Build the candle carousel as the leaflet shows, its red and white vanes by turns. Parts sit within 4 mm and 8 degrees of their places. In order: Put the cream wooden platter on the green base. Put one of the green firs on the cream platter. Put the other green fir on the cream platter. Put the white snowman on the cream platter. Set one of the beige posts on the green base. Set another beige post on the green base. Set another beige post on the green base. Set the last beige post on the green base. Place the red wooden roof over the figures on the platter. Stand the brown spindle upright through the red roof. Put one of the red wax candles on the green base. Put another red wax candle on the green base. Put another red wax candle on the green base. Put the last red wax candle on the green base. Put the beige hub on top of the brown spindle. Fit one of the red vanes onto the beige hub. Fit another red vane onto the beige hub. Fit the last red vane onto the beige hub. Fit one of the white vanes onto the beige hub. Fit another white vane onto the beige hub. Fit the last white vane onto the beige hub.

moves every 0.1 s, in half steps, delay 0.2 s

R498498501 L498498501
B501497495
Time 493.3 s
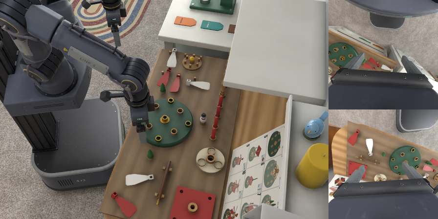C554 R474721397500600500486500599110e407625416 L447720499500600500486500599110e405622553

B504490483
B507480466
B509471450
B511463437
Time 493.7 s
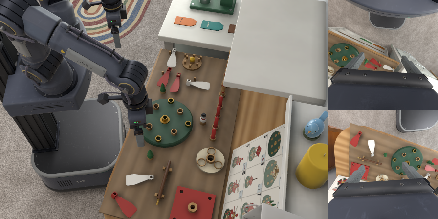C554 R471721389500600500491500600110e406625411 L448719493500600500491500600110e410622547

B512459430
B513458427
B512461432
B511464438
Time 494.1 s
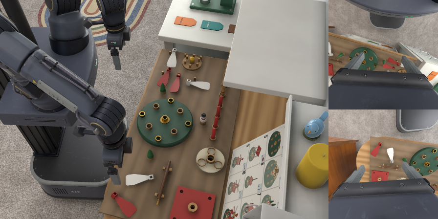C554 R455722356500600500510500600110e395625390 L453720462499600501510499600110e425622524

L497500504 B509472451
B506481467
B503491484
hold
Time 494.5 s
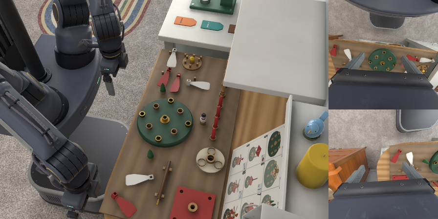C554 R438722333500600500524500597110e384625376 L451720438500600501524499597110e433621504

hold
hold
hold
hold
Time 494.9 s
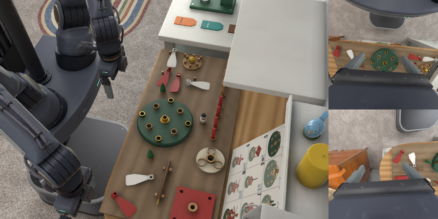C554 R438721333500600500525500597110e384625376 L451720438500600500525500597110e433621503

hold
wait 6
R516498514500500500460 L509498518499500498460
R539502528500500500460 L523498538499500498460
R567510549500500500460 L543502568498500496460
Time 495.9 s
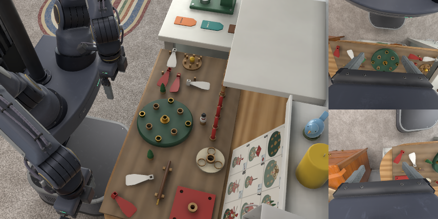C554 R438721333500600500525500597110e384626375 L451720438500600500525500597110e433621503

R587520562 L556510588499500494460
R604528573 L566518605498500492460
R610532577499500498460 L571522610499500494460
R613534578499500498463 L573526613499500494471
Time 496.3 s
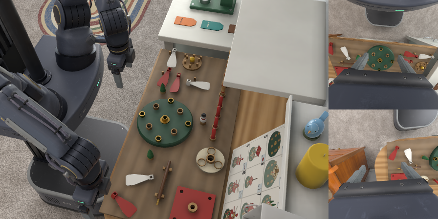C554 R453725342500600500525500597090e393628372 L461721452503600499525500597072e432621514

R610536577 L572526612499500494500
R613538578 L572530612498500492500
R607538574 L570532608498500492500
R609542575 L571534610499500494500
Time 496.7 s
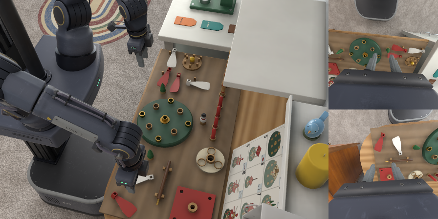C554 R476732358500600500525500597046e412635370 L476726474507600498525500597035e431622524

R609544575 L571536610499500494500
R608544573 L565538597499500494500
R606546572 L553540583501500493500
R608552573 L537536560
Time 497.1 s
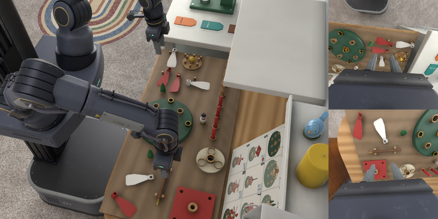C554 R498741373500600500525500597046e432646375 L491734496511599496525501597035e434624528

R605554570 L522528534
R595556564 L509516513
R579556554
R555550537
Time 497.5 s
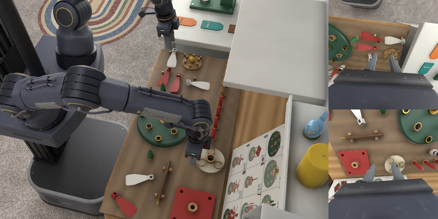C554 R518750386500600500525500597046e447658382 L498740506513599497525500597035e439626529

R530536519
R512518505
hold
hold
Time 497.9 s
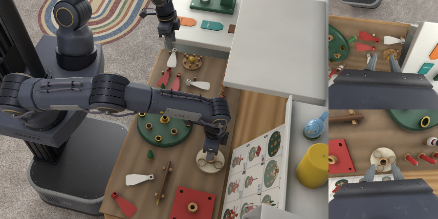C554 R531761394500600500525500597046e458674390 L498741507513599497525500597035e440626528

R496498497500500500500
hold
hold
L497498499
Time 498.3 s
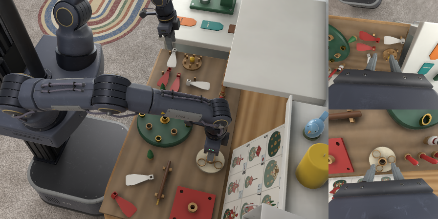C554 R531761394500600500525500597046e458674390 L498741507513599497525500597035e440626528

R496498500
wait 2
R497498499
hold
R497502499
R499512498
R498526496
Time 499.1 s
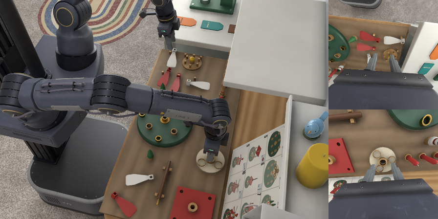C554 R531761394500600500525500597046e458673390 L498741507513599497525500597035e440626528

R499536498 L497498499
R499536498
R498530501
R497518499 L498498501
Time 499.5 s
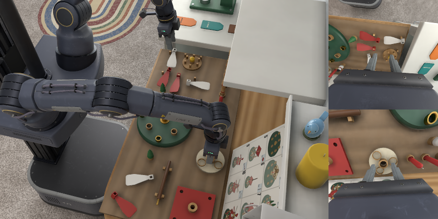C554 R531767394500600500525500597046e459677390 L498741507513599497525500597035e440626528

hold
R497502499
hold
hold
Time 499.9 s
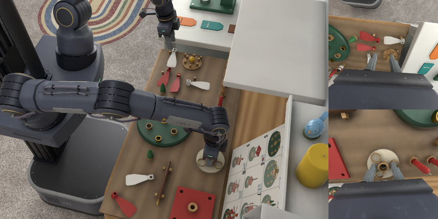C554 R531771394500600500525500597046e459679390 L498741507513599497525500597035e440626528

R498498501500500500480
hold
hold
hold
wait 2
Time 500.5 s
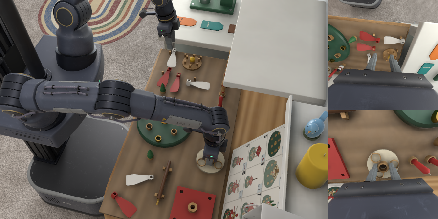C554 R531771394500600500525500597031e460679390 L498741507513599497525500597035e440626528

R498488501499498498500
R495472503499496498494
R479458517500486500500
R457454539501468502500e473442491
R438456563500454500500
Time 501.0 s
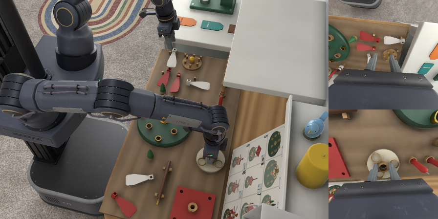C554 R530768394501600500523500597031e458674390 L498741507513599497525500597035e440626528

R424458576500446500500
R416464582501444502500
R414470583501446502500
R414478583500446500500
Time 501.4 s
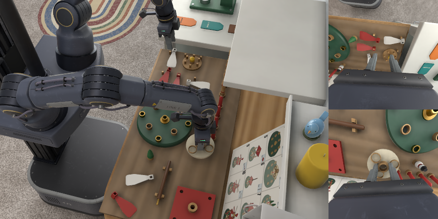C554 R517759407501600500490500600031e451659390 L498741507513599497525500597035e439626528

R413482586500444500500
R419490579501448502500
R426500571501452502500
R443510556500462500500
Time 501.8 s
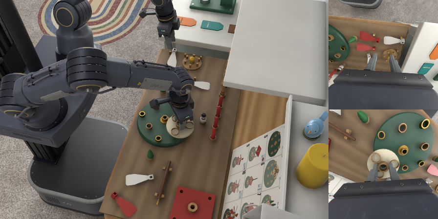C554 R500755425501600500453501588031e445649393 L498741507513599497525500597035e440626528

R465520533500478500500
R481518516
R491510504501498502500
hold
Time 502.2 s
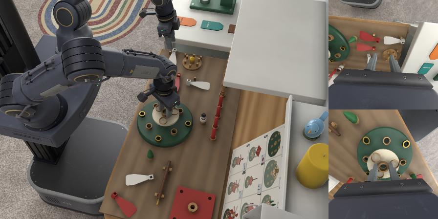C554 R491758435500600500435500576031e445648396 L498741507513599497525500597035e440626528

R500498500
hold
hold
hold
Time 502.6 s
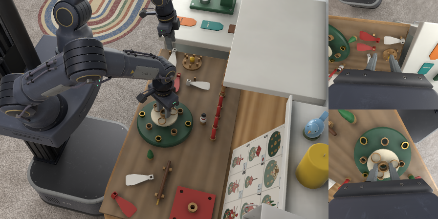C554 R490759435500600500434500575031e445648396 L498741507513599497525500597035e440626528

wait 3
R498504496499500498500
R500510496
R500512496
R498508496
R497508499
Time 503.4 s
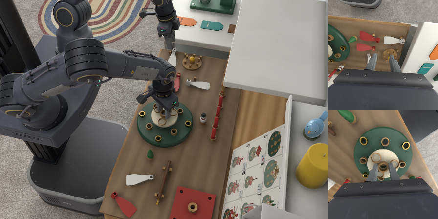C554 R490760435500600500434500575031e446649397 L498741507513599497525500597035e440626528

R497510499
R500514500
R499514498
R497514499
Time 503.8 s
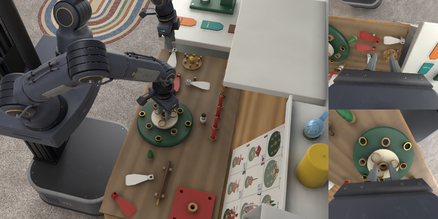C554 R490763434500600500434500575031e447650397 L498741507513599497525500597035e440626528

R497510499e507510496
Re506508495
hold
hold
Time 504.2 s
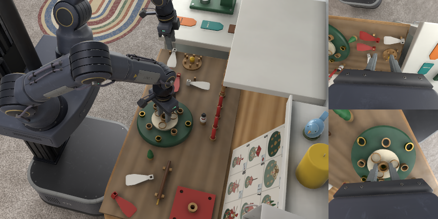C554 R490765434500600500434500575031e448652397 L498741507513599497525500597035e440626528

hold
R497500499500500500513 L497498499500500500503
hold
hold
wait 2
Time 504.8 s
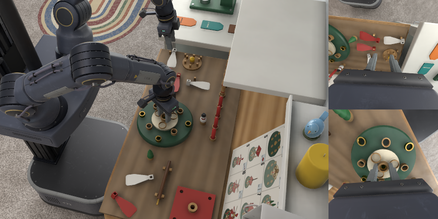C554 R490765434500600500434500575035e448652397 L498741507513599497525500597038e440626528

hold
R500488500 L496498491500506500500
R499470498 L493496477503516501500
R494452483499508498500 L486502455504528504500
R484444454498522496500 L478512430506542508500
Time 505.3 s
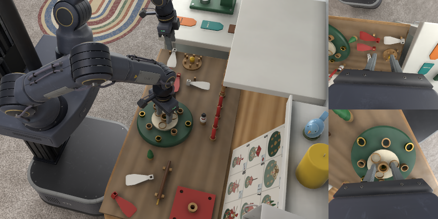C554 R490764434500600500434500575044e447651396 L497741506513599496528500596038e440626528

R477442422499536494500 L471526412507554510500
R470448401501544493500 L469536399507560510500
R468454386501548493500 L468546397507558510500
R465464386502546495500 L473548411504550509500
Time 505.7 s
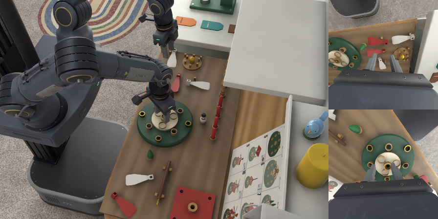C554 R487753423503600499449503586044e435640389 L493745491506600498556498583038e448628521

R466468383502546495500 L478544435501538506500
R465470381501546493500 L486536460500524504500
R464472384501546493500 L493522481501510502500
R463476382501548493500 L496510493500504500500
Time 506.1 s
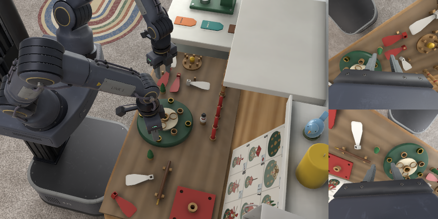C554 R481746403507600499476503597044e423635382 L489753476501600500579500562038e456633512

R466482387504544494500
R469486399504542494500
R476490420502532495500
R484496445501520497500
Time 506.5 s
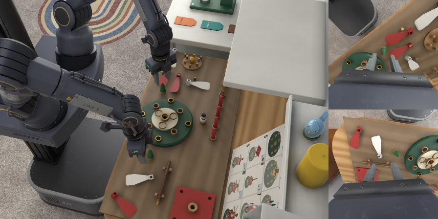C554 R473741376512599498512501599044e407630375 L488756473500600500582500558038e458635510

R491500469501510497500
R495502487
hold
R498498501498500501500
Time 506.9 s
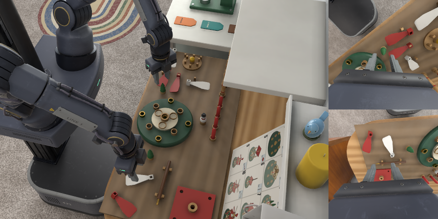C554 R471741366514599497525499597044e405630374 L488756473500600500581500558038e458635510

R499498503 L498500501
hold
hold
hold
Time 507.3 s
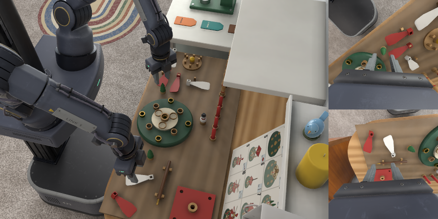C554 R470741366513599496525500597044e405630374 L488756473500600500581500558038e458635510

hold
R499498503 L499498503
hold
R499498503
L498500501
hold
L498502501
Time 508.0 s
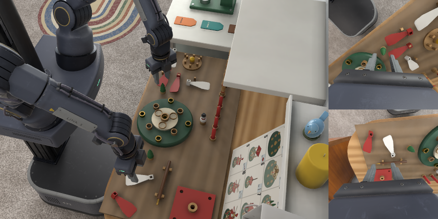C554 R471741366513599496525500597044e405630374 L488756473500600500581500558038e458635510

L500508500
L500520500
L500540500
L498556501
L498558501
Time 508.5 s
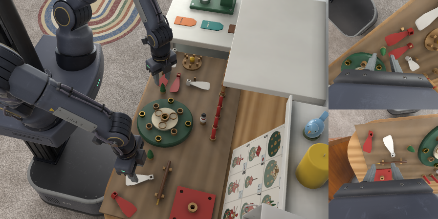C554 R471741366513599496525500597044e405630374 L488759473500600500582500558038e461637507

L500552500499500498500
L500538500
L498524501
L498510501
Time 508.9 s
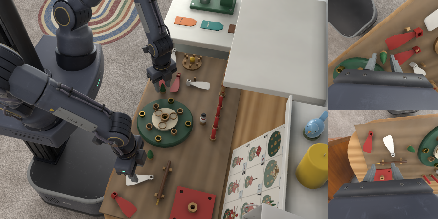C554 R471741366513599496525500597044e405630374 L488771473500600500581500558038e467643502

hold
hold
L498498501500500500479
hold
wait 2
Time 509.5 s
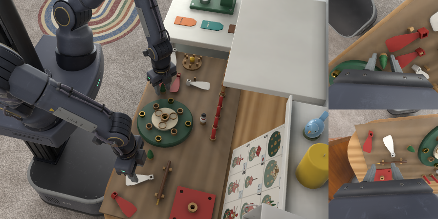C554 R471741366513599496525500597044e405630374 L488773473500600500581500558038e468644501

hold
hold
L500496500
L499484498
L498468492
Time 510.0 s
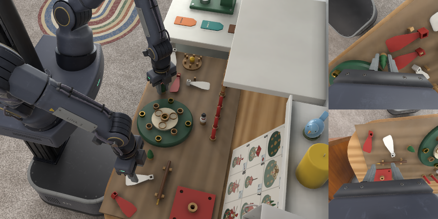C554 R471741366513599496525500597044e405630374 L488773473500600500581500558023e468644501

L494454465500504500500
L492452435500506500500
L490458409500508500500
L487466394500510500500
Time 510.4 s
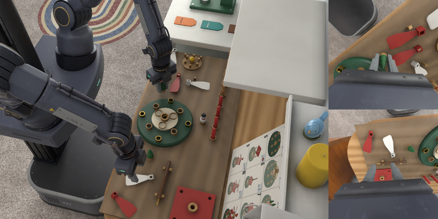C554 R471741366513599496525500597044e405630374 L488766468500600500582500557023e464640501

L486476397500508500500
L487486412500508500500
L491496437
L495502462
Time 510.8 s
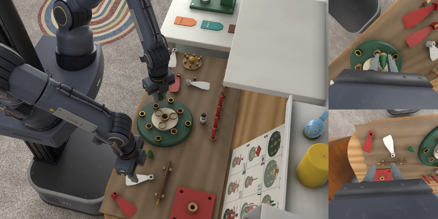C554 R471741366513599496525500597044e405630374 L485760448500600500585499552023e462641490

L498504483498502501500
hold
hold
L498498501
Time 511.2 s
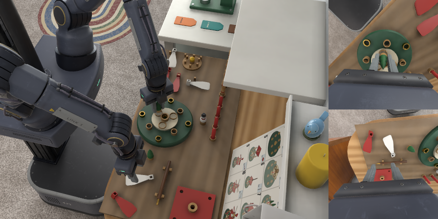C554 R471741366513599496525500597044e405630374 L485761441500600500587500550023e463642487

hold
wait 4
L497506504498500496500
L497512504496500496500
L497514504496500496500
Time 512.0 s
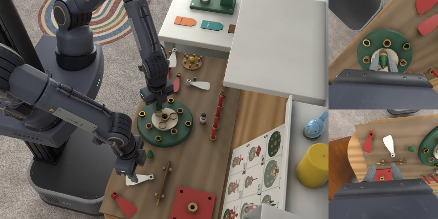C554 R471741366513599496525500597044e405630374 L485761441500600499587500550023e462642487

L499512503
L498510501
L498510501
hold
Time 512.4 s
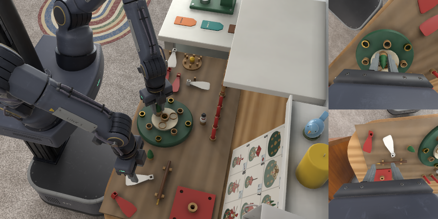C554 R471741366513599496525500597044e405630374 L484764441502600498587499550023e462643486

hold
hold
R499498503500500500494 L499500503500500500513
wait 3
L498498501
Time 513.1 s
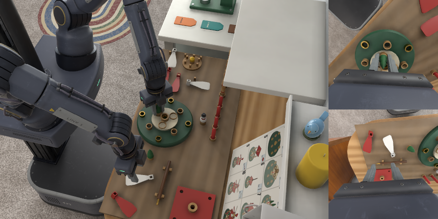C554 R471741366513599496525500597044e405630374 L484765441502600498587499550023e463643485

hold
R499498503 L498494501
R501498515501500502500 L498478501
R505498533502500504500 L498458501
